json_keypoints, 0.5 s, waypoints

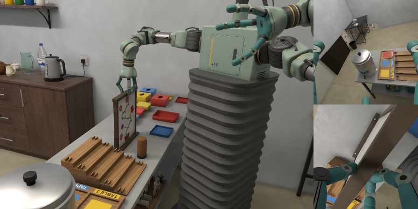R 309 -432 297, 5 -2 -100, -50 86 -5, 17, tips 0 -24 145, 5 13 139, -5 12 140. L 419 213 657, 74 -61 -29, -59 -79 15, 142, tips 0 82 147, 71 -41 147, -71 -41 147. Base. Camera 1033 603 694, -63 -69 -34, -75 66 4
{"right": {"points": [302.5, -429.6, 417.0, 318.1, -448.6, 298.1, 299.3, -416.2, 296.4], "thumb": [0.0, -23.6, 145.3], "index": [4.6, 12.5, 139.0], "middle": [-4.6, 12.4, 139.7]}, "left": {"points": [330.6, 286.1, 691.6, 371.2, 148.9, 669.4, 467.2, 277.1, 644.4], "thumb": [0.0, 82.0, 146.6], "index": [71.1, -41.1, 146.5], "middle": [-71.1, -41.1, 146.5]}, "base": [0.0, 0.0, 0.000]}

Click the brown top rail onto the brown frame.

{"right": {"points": [303.8, -430.0, 399.3, 320.1, -452.5, 280.2, 296.3, -411.6, 278.6], "thumb": [0.0, 16.1, 118.6], "index": [-21.4, -12.5, 110.8], "middle": [22.0, -12.5, 109.3]}, "left": {"points": [333.1, 285.1, 691.3, 373.8, 147.9, 668.9, 469.7, 276.2, 643.9]}, "base": [0.0, -0.1, 0.000]}
